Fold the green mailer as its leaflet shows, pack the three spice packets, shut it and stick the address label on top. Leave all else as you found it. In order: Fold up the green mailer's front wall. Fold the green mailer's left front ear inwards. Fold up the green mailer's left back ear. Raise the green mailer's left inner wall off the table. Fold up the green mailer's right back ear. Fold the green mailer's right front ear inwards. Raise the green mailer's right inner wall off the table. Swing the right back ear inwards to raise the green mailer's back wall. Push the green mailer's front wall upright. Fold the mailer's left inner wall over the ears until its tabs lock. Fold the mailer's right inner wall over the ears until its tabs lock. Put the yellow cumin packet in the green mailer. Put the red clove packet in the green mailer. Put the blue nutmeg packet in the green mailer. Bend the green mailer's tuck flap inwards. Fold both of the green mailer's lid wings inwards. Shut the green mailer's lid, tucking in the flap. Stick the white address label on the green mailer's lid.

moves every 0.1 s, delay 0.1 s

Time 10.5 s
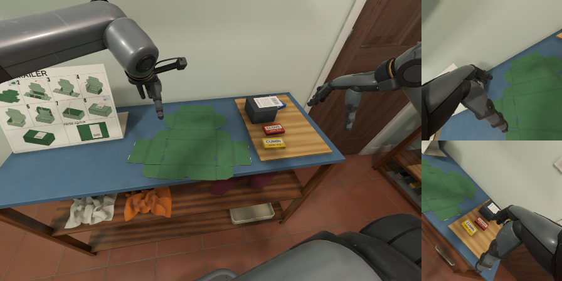C547 R585578346500600499463501593096t517487622i529606624m506607625r482607621e620580255 L461580361501600500536500407096t517513622i529394623m506393625r482393621e407528274

hold
R500498500 L500498500
R500492500e500492500 L500492500e500492500
R500484500e500484499 L500484500e500484500
R500478499e500479500 L500478499e500479500
R500474499e501477502 L500474499e500477500
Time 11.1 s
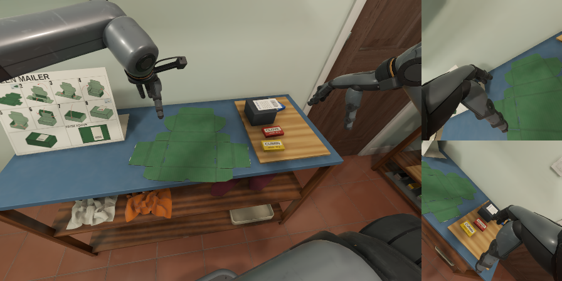C547 R585577346500600499463501593096t517487622i529606624m506607625r482607621e621579255 L461579361501600500536500407096t517513622i529394623m506393625r482393621e407528274

R500474500e501477502 L500474500e500477500
R500478500e500479501 L500478500e500479500
R500481500e500480500 L500481500e500480500
R500481500e500481499 L500481500e500480500
R500480500e500480500 L500480500e500480500
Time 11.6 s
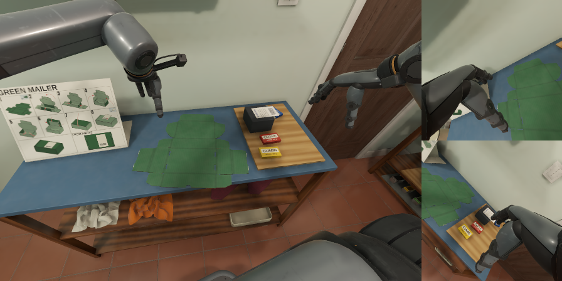C547 R585576346500600499463501593096t517487622i529606624m506607625r482607621e621580256 L461578361500600500536500407096t517513622i529394623m506393625r482393621e407528274

R499479500e500480500 L500479500e500480500
R499479500e500479500 L500480500e500480500
R500482499e500480498 L499482500e499480500
R500488499e499483496 L499488499e499483500
R500494500 L500494499
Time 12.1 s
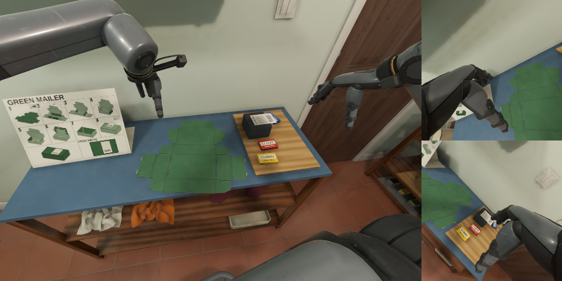C547 R585577346500600499463501593096t517487622i529606624m506607625r482607621e621579255 L461579361501600500536500407096t517513622i529394623m506393625r482393621e407527274

hold
hold
L500499501
hold
hold
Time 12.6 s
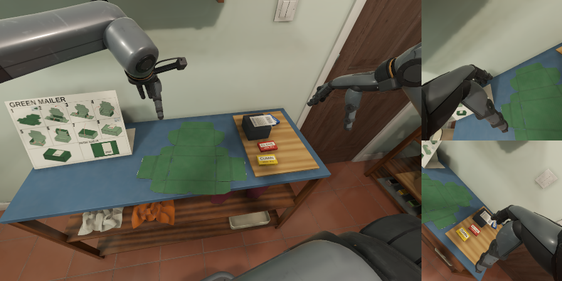C547 R585577346500600499463501593096t517487622i529606624m506607625r482607621e621579255 L461580361500600500536500407096t517513622i529394623m506393625r482393621e407528274

Lm500507500r500502500
Lm500533495r502520501
R500500500 Lm500555474r504551488
Li500501500m500552458r505562459
Lm500529461r503544450
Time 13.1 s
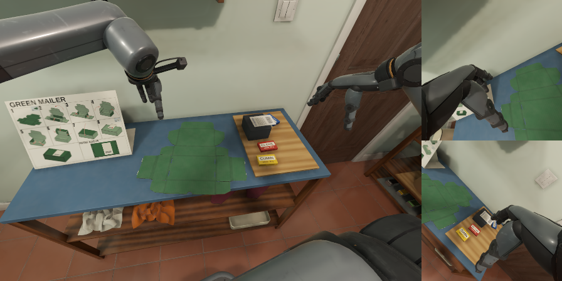C547 R585577346500600499463501593096t517487622i529606624m506607625r482607621e621579255 L461580361500600500536500407076t517513622i529394624m506447601r486444608e407528274

hold
Lm500503491r500502485
Lm500501494r500501494
Lm500500496r500499495
Rm500493500r500499500
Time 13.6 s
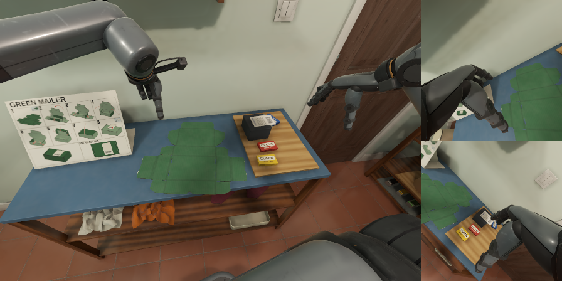C547 R585577346500600499463501593096t517487622i529606624m506607625r482607621e621579255 L461580361500600500536500407071t517513622i529395624m506457576r487461569e407528274

Rm500467495r502480501
Rm500445474r504448488
Ri500499500m500448458r505437458
Rm500471461r503457448
Rr501485460
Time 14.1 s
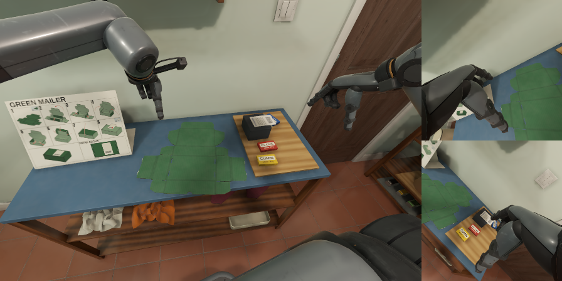C547 R585577346500600499463501593072t517487622i529605624m506546586r487541585e621579255 L461580361500600500536500407071t517513622i529395624m506456575r487460567e407528274

Rm500497491
Rm500499494r500500495
Rr500500498
L503501499500500498500
L509505498500500494500
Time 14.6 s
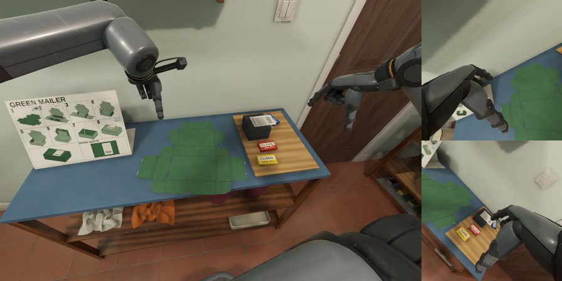C547 R585577346500600499463501593071t517487622i529605624m506544575r487540567e621579255 L462580361502600500536499407071t517513622i529395624m506456575r487460567e406528274

L518510496499499488500
L528513494498498481500e496512501
L537515491497497474500e494516500
L544514489496495467500e492520499
L550509486494491460500e491527499
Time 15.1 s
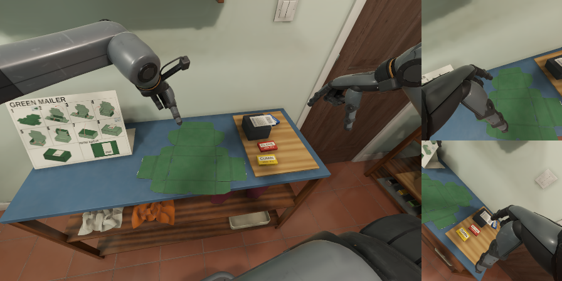C547 R585577346500600499463501593071t517487622i529605624m506543575r487540567e620579255 L480586357540591496537480409071t517513622i529395624m506456575r487460567e404535275

L553500484491488454500e489533497
L552491484487485449500e488536494
L546480487482481444500e490540493
L534470493477477440500e490542490
L519462501472474436500e490544486
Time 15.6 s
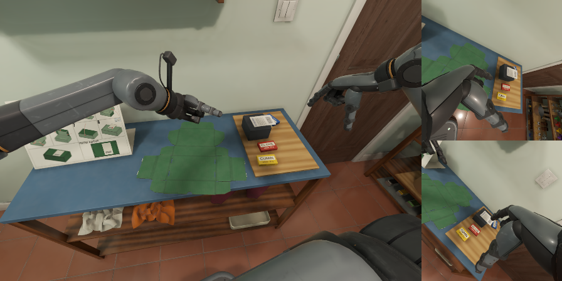C547 R585578346500600499463501593071t517487622i529605624m506543575r487540567e620579255 L507577350598519505517427433071t517513622i529395624m506456575r487460567e399554272

L499453506467473432500e490548481
L477449511463473429500e490549476
L453457516459472427500
L432475520456471426500
L418499520454471426500
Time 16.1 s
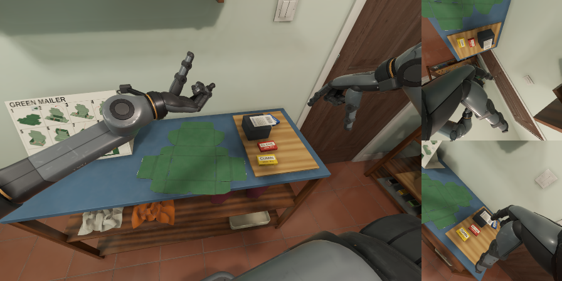C547 R585577346500600499463501593071t517487622i529605624m506543575r487540567e621579255 L489552360540441570430431482071t517513622i529395624m506456575r487460567e393577259

L412524515455472428500
L414547505456472431500
L422565492457472434500e506540457
L434575479458472439500e507534457
L448580467460472444500e507528458
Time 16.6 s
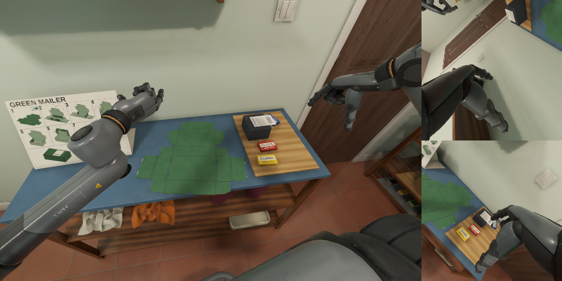C547 R585578346500600499463501593071t517487622i529605624m506543575r487540567e621579255 L444581361461524589413522456071t517513622i529395624m506456575r487460567e394597237

L463577458462473451500e507522461
L474571452464475457500e508518463
L485562449468477463500e508514466
L493553449471478469500e507510469
L498541453474482475500e506507475
